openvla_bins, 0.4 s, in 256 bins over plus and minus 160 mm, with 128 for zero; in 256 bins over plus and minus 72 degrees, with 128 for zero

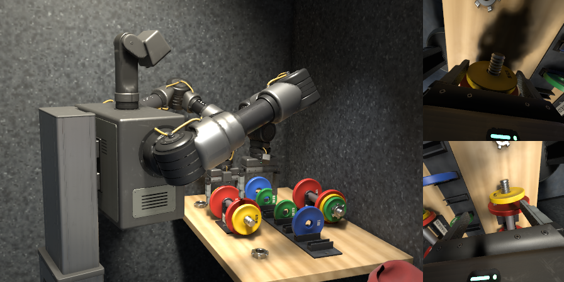R 153 170 1483, -2 98 18, -94 4 -34, 110. L 41 215 1681, -2 98 19, 94 -5 34, 101. Base. Camera 1436, 2 -98 -18

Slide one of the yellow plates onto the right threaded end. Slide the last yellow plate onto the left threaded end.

188 131 185 128 128 128 255 128 128 128 128 128 128 211 128 128 128
